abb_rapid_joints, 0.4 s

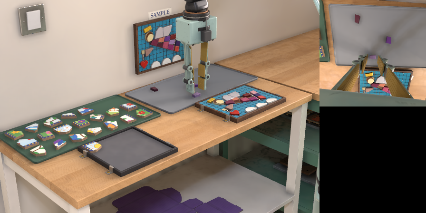R joints -2 28 118 0 35 5, 675 16 50, 0 0 -100, -6 -100 0, 41. Torso joints 28. Camera -598 1236 723, 71 -58 -39, -64 -76 -2
MoveAbsJ [-1.6,27.8,117.7,-0.4,34.7,5.1], vmax, fine, tool0;
g_MoveTo 41.2;
Set_torso [28.2];

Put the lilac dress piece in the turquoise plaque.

MoveAbsJ [-1.4,28.2,118.0,0.0,33.9,4.7], vmax, fine, tool0;
